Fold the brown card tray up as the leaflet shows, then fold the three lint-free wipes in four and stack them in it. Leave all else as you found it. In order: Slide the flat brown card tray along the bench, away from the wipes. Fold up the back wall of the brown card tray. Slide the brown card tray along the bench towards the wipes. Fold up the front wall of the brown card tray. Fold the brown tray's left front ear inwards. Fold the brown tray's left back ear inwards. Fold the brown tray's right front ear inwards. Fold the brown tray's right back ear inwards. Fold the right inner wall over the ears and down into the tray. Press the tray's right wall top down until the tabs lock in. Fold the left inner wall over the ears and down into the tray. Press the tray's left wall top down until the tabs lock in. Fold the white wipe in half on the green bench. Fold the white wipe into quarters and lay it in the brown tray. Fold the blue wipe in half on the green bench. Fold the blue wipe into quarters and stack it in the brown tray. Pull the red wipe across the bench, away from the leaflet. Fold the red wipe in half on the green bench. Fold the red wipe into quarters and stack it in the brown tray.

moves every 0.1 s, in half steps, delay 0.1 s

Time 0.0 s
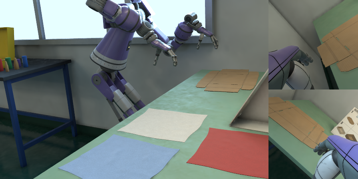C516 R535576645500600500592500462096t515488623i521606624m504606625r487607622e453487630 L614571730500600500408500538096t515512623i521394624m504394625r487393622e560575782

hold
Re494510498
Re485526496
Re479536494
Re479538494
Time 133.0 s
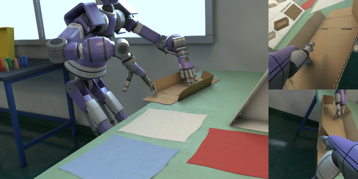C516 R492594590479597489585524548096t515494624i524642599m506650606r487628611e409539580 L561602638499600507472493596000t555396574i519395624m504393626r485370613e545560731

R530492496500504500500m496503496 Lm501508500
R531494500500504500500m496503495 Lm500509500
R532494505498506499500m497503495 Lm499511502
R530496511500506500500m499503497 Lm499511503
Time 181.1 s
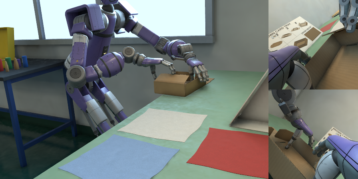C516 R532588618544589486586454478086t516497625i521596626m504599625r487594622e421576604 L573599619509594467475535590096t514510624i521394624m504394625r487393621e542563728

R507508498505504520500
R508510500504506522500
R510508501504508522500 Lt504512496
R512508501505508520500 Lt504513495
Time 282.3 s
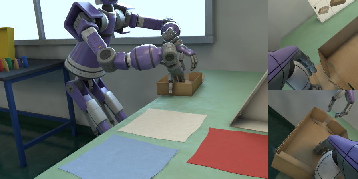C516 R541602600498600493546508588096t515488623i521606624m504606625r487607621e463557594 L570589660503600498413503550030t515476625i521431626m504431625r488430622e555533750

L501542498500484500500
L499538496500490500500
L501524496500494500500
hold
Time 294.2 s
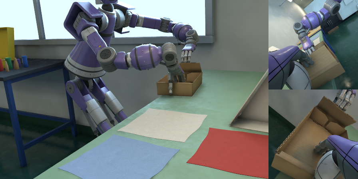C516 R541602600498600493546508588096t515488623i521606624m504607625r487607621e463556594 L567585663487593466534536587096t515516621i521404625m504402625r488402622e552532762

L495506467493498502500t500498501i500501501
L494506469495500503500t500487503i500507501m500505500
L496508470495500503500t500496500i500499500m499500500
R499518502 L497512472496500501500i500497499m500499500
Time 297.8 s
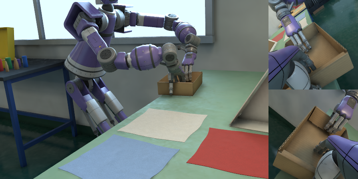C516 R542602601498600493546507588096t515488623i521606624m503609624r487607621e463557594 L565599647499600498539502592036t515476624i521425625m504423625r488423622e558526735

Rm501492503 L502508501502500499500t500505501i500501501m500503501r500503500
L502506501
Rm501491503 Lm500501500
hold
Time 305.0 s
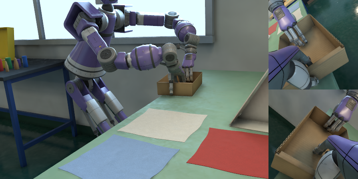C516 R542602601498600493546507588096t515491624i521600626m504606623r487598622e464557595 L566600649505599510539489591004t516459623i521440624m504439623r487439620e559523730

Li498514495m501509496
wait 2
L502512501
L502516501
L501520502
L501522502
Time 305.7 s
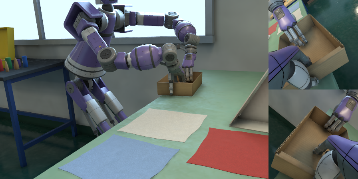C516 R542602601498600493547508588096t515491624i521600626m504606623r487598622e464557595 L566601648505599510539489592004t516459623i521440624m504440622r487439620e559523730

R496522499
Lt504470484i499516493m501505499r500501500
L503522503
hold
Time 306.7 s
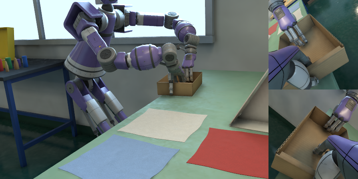C516 R541602601498600493547507588096t514491623i521600626m503606624r487598622e463557595 L566601648505599510539489592004t516459623i521441624m505439623r487439620e559523730

R501438496502500499500t500498499i500506498m500503500r500509500
R497420495507502498500t500497499m500505500r500507500
R491420495511506497500r500507500
R492450498
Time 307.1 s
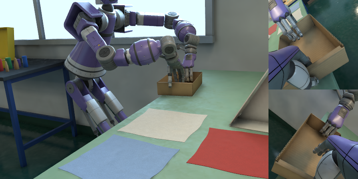C516 R541591600498600495547506588096t515490623i521602625m504605625r487605622e463554592 L566601648505599510539489592004t516459623i521440624m505439623r487439620e559523731

R496486499504502501500
R502502499
hold
R502502499
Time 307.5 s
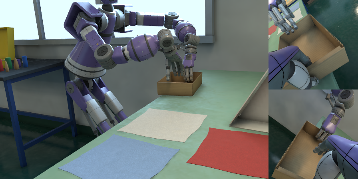C516 R539584600498600498549502587096t515488623i521603625m504606625r487607622e462552591 L566601648505599510539489592004t516459623i521440624m505440623r487439620e559523730

hold
hold
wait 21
R496496501503504497500
R490488506507508496500
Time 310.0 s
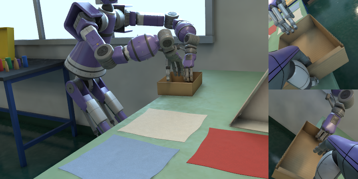C516 R539584600498600498549502587096t515488623i521604625m504606625r487607622e462552591 L566601648505599510539489592004t516459623i521440624m505439623r487439620e559523730

R480482511510514493500
R477484516513518491500
R468490524513522489500
R466494532514526487500
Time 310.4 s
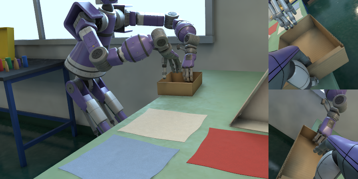C516 R536581603504600505557494582096t515488623i521604625m504606625r487607622e454555589 L566601648505599510539489592004t516459623i521440624m505439623r487439620e559523730

R462498539512526487500
R461498543512526489500
R464500546513526489500
R469500550514526487500
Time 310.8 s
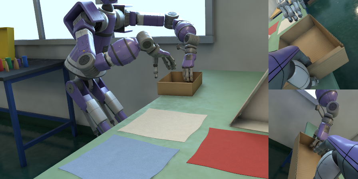C516 R528579611514598511570482569096t515488623i521604625m504606625r487607622e438561590 L566601648505599510539489592004t516459623i521440624m505439623r487439620e559523730

R476502549514526487500
R488502544512526489500
R499504541510524486500
R508506538509524484500
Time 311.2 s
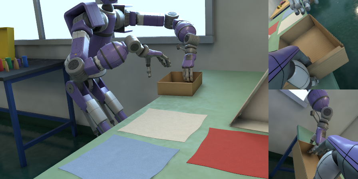C516 R523579622526595516580470552096t515488623i521604625m504606625r487607622e424566594 L566601648505599510539489592004t516459623i521440624m505439623r487439620e559523730

R514512537509524482500
R518518540507522481500
R519524543506522479500
R522526541506524479500
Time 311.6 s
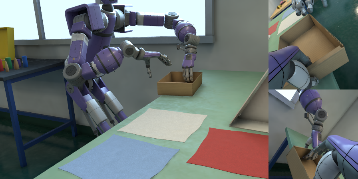C516 R526581630540590516583457536096t515488623i521604625m504606625r487607622e419574603 L566601648505599510539489592004t516459623i521440624m505439623r487439620e559523730

R523528544507524481500
R524532546507524481500
R526534547505524481500
R528534547505524481500
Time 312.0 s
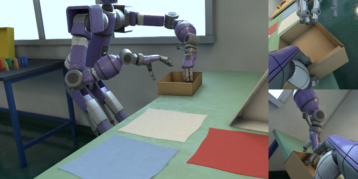C516 R530586639555582512580443519096t515488623i521604625m504606625r487607622e416585622 L566601648505599510539489592004t516458623i521440624m505439623r487439620e559523730

R533532545505520483500
R537530539502518484500
R536526529501514490500
R529520521500510494500
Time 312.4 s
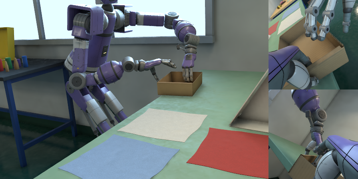C516 R537592648567574505574433506096t515488623i521604625m504606625r487607622e416590644 L566601648505599510539489592004t516458623i521440624m505439623r487439620e559523730

R520510510
hold
R502502499
hold
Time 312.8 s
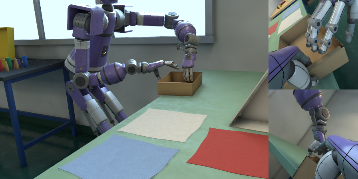C516 R541594651569572502572431503096t515488623i521604625m504606625r487607622e418591651 L566601648505599510539489592004t516458623i521440624m505439623r487439620e559523730

hold
hold
R503502497
hold
R503502497
hold
hold
R502502499
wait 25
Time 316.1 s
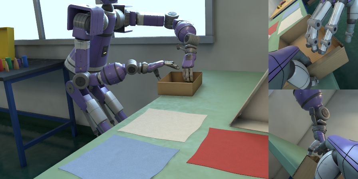C516 R541594651569572502572431503096t515488623i521604625m504606625r487607622e418591651 L566601648505599510539489592004t516458623i521440624m505439623r487439620e559523730

R502502499
R504506499
R506510500
R506512500
R504512499
R502510499
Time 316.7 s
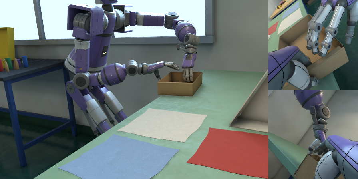C516 R542596651569572502572431503096t515488623i521604625m504606625r487607622e419591651 L566601648505599510539489592004t516458623i521440624m505439623r487439620e559523730

R502508499
R502508499
R502508499
R502508499
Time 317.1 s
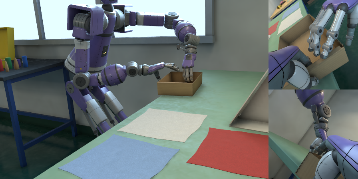C516 R542597651569572502572431503096t515488623i521604625m504606625r487607622e419591651 L566601648505599510539489592004t516458623i521440624m505439623r487439620e559523730

R502508499i500502499
R502508499
R502510499
R502510499
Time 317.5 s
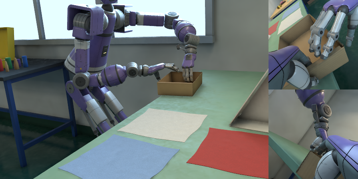C516 R542598651570572502572430503096t515488623i521605624m504606625r487607622e418591650 L566601648505599510539489592004t516458623i521440624m505439623r487439620e559523730

R502512499i501501500
R502512499
R502514499
R502512499i500497501
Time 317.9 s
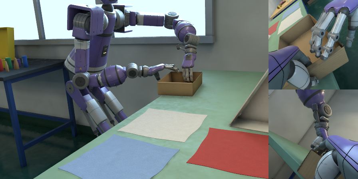C516 R542599651570571502571430503096t515488623i521609623m504606625r487607622e418591650 L566601648505599510539489592004t516458623i521440624m505439623r487439620e559523730

R502512499
Ri500494502
hold
Ri500493503
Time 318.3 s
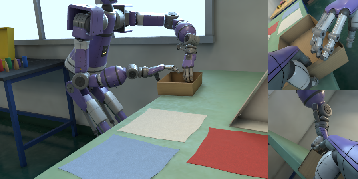C516 R542600651570571503571430503096t515488623i521609623m504606625r487607622e418591650 L566601648505599510539489592004t516458623i521440624m505439623r487439620e559523730

Ri500493503
Ri500492503
R503510497i500491503
Ri500490503
Ri500489503
Ri500488504
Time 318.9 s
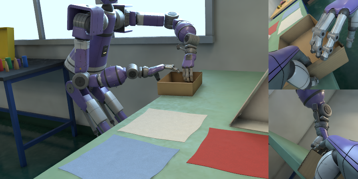C516 R542600651570571503571430503096t515488623i521609623m504606625r487607622e418591650 L566601648505599510539489592004t516458623i521440624m505439623r487439620e559523730

hold
Ri499487504
hold
Ri499486504
hold
Ri499485504
Ri499485505
hold
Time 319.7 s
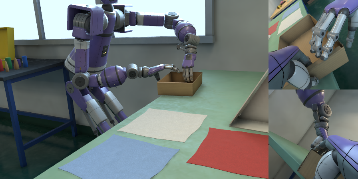C516 R542599651571571503571429503096t515488623i521608623m504606625r487607622e418591650 L566601648505599510539489592004t516458623i521440624m505439623r487439620e559523730

Ri500484505
hold
hold
Ri499485504
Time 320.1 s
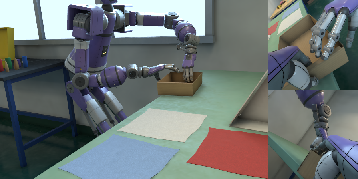C516 R542599651571571503570429503096t515488623i521606624m504606625r487607622e418591650 L566601648505599510539489592004t516458623i521440624m505439623r487439620e559523730

Ri499485504
Ri499485504
hold
hold
R501520498
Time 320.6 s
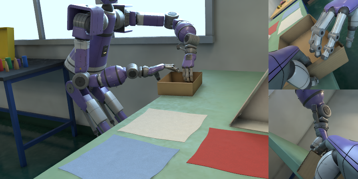C516 R542599651571570503570429503096t515488623i521605624m504606625r487607622e418591650 L566601648505599510539489592004t516458623i521440624m505439623r487439620e559523730

hold
R501522498
R499524498
R499526498
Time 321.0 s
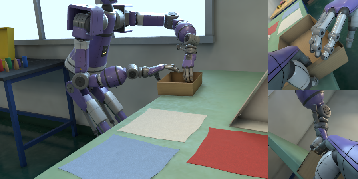C516 R542599651572570503570428502096t515488623i521606624m504606625r487607622e418591649 L566601648505599510539489592004t516458623i521440624m505439623r487439620e559523730

hold
R501526498
R501528498
R499528498500500508500i499483504
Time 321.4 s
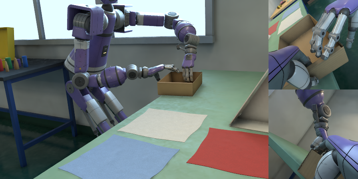C516 R542600651572570503569428502096t515488623i521608623m504606625r487607622e418591649 L566601648505599510539489592004t516458623i521440624m505439623r487439620e559523730

R499528498i499482505
R501530498i499481505
R501532496i499480505
R499532496i499479505
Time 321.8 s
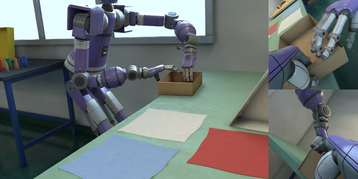C516 R542600651573569503569427502096t515488623i521609623m504606625r487607622e417591649 L566601648505599510538489592004t516458623i521440624m505439623r487439620e559523730

R499532498i499478505 L501524502
hold
hold
Ri498477505
hold
hold
hold
hold
hold
hold
hold
Ri499477505
Ri499476505
hold
hold
hold
hold
hold
hold
hold
hold
hold
Ri499476506
hold
Ri499475506
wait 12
Ri499474506 L501524504
hold
hold
hold
hold
hold
hold
hold
hold
hold
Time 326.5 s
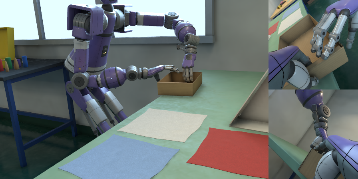C516 R542600651573568503568427502096t515488623i521609623m504606625r487607622e417591648 L566601648505599510538489592004t516458623i521440624m505439623r487439620e559523730

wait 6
R496518499t500508502i499483505m500498500r500497500
R494500500499500510500t500514502i499493503m500492500r500492500
R493480502t500517501i500496501m500488500r500489500
R491458502t500513500i500497501m500488500r500489500
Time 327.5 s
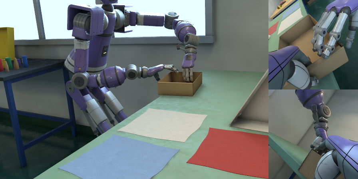C516 R541599651571570503570429502091t515498625i521607624m504601625r487601622e417591649 L566601648505599510539489592004t516458623i521440624m505439623r487439620e559523730

R488446497500504508500t500511500i500501500m500488500r500489500
R487448488500510516500t500506500m500488500r500489500
R481454472502514523500t500502500i500501500m500497500r500499500e521502522 L501520504
R475458456501516527500t501510499i500493502m500499500r500502500e521504483 L501516504
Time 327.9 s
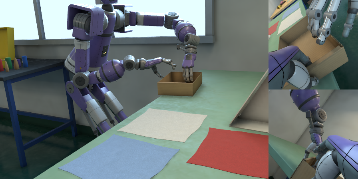C516 R538589650565576500576435499069t515511624i521604625m504585625r487587622e418591655 L566601648505599510539489592004t516458623i521440624m505439623r487439620e559523730

R473466447501516527500t500502500i500498501m500498500r500498500e525504449 L501512504
R475470443501516527500t500501500i500495500m500495500e530502432 L501508504502502501500
R478476444503516526500i500492499m500495500r500495500e536500431 L501506504
R482480445504518524500i500493499r500495500e543496435 L501506502500502500500
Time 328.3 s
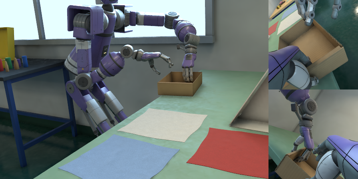C516 R532582639549587494586450489061t515514624i521597627m504583625r487586622e423592647 L566601648505599510539489591004t516458623i521439624m505439624r487438621e559523731

R487484449506518524500i500496498e545492438 L501506502500504500500
R490486447507518525500i500494499r500497500e548488434 L504504501500506500500
R490486445508518523500i500489500e549484437 L507504498502506501500
R490488445506518523500t501512499i500494501m500496500e550484450 L510504494502506501500
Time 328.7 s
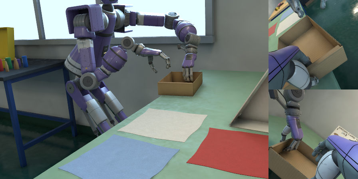C516 R528579628533594493591466475056t515514624i521588625m504581625r487581622e432590634 L567601648505599510542489590004t516458623i521439625m505439624r487439621e559523730

R495488445506518523500t500499500i500499500m500499500 L512504495500506500500
R497490443507518525500t500498500i501500500 L512504493500506500500
R500490442507518525500t499494500i500497499m500502500 L515504492500506500500
R500492440506520523500 L515504490500506500500
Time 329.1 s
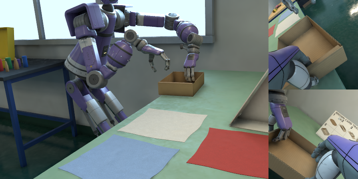C516 R526576616516599495591483462052t515515624i521583626m504580625r487581622e443587625 L569601647506599510546489588004t516458623i521439625m505439624r487439621e558525728

R502494440507518521500t500499500i500498500 L515504490502506501500
R503498445507516521500 L515504490
R505498454506514516500 L515504492500504500500
R505500466503510511500 L512504495
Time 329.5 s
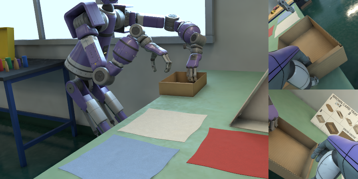C516 R526575603500600500586500450052t515513624i521581625m504580625r487581622e454581618 L573601645506599509550489586004t516458623i521439625m505439624r487439621e558527723

R503500482 L507504498t503472485m500507497r501503500
R500500494499502502500
hold
hold
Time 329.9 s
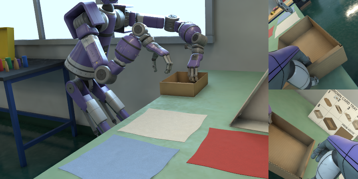C516 R526575601497600500585502447052t515513624i521581625m504580625r487581622e455580617 L573601644506599509550489586004t516458623i521439624m504439624r488439621e557527722

R502502501 Lr500504499
hold
B501498500
B504494500
B508487499
B513480499
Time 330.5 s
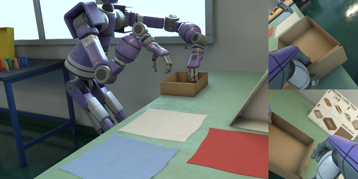C516 R526575600497600500585502447052t515513624i521581625m504580625r487581622e455580616 L573601644506599509550489586004t516458623i521439624m504439623r488440621e557527721

B516474499
B519469499
B521466498
B522464498
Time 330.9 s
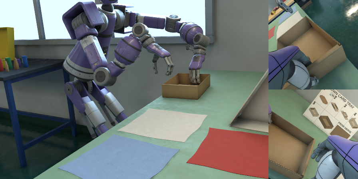C516 R526575588497600500585502447052t515513624i521581625m504580625r487581622e455580604 L573601631506599509550489586004t516458623i521439624m504439623r488440621e558527709

B522465499
B521467499
B519469499
B516474499
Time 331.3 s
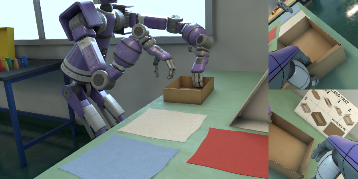C516 R526575570497600500585502447052t515513624i521581625m504580625r487581622e455580587 L573601613506599509551489586004t516458623i521439624m504439623r488440621e558527692

B513479499
B509486499
B504493499
hold
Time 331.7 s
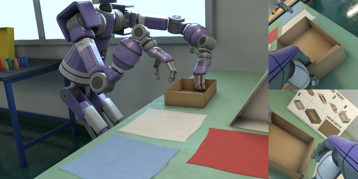C516 R526575559497600500585502447052t515513624i521581625m504580625r487581622e455580576 L573601602506599509551489585004t516458623i521439624m504439623r488440621e558527681

hold
hold
hold
L500500500t502475487i499516494m500506498r500503499
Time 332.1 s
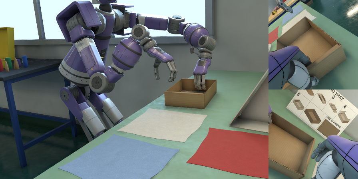C516 R526575559497600500584502446052t515513624i521581625m504580625r487581622e455580575 L573601601506599509551489585004t516458623i521439624m504439623r488440621e558527680

Lt501488495i500507497m500502499r500501499
Lt500501500i501500500m501500500r500499500
Li500499500m500499500
Lt500501500i500499500m500498500r500498500
Lt500501500i500498500m500498500r500497500
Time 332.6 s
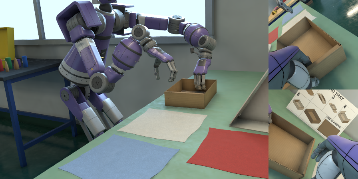C516 R526575559497600500584502446052t515513624i521581625m504580625r487581622e455580575 L573600601506599509551489585008t516460623i521437625m504438624r487439621e558527680

Lt500503500i500496500m500496500r500496500
Lt499517501i500489501m500490501r500491500
Lt499522501i500484501m500484502r500486500
Lt499521501i500485500m500484501r500485500
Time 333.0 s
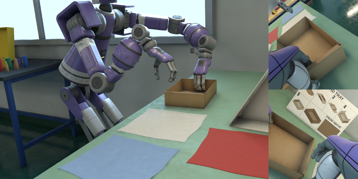C516 R526575559497600500584502447052t515513624i521581625m504580625r487581622e455580575 L573601601506599509551489585026t516470624i521429625m504430624r487432621e558527680

Li500493499m500491500
Li500499500m500498500
hold
hold
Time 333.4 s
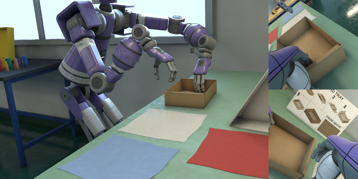C516 R526575559497600500584502446052t515513624i521581625m504580625r487581622e455580575 L573601601506599509551489585052t515486625i521419625m504419625r487419621e558527680

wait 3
L500488500
L500470500
L500448500
L500436500
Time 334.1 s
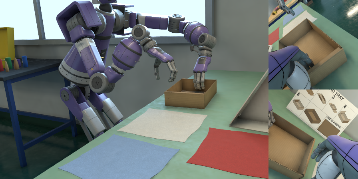C516 R526575559497600500584502447052t515513624i521581625m504580625r487581622e455580575 L573597601506599509551489585052t515486625i521419626m504419625r487419621e558526680

L502432501500498500500
L500438500499496502500e503462511
L497444503498486501500
L492454506495476503500
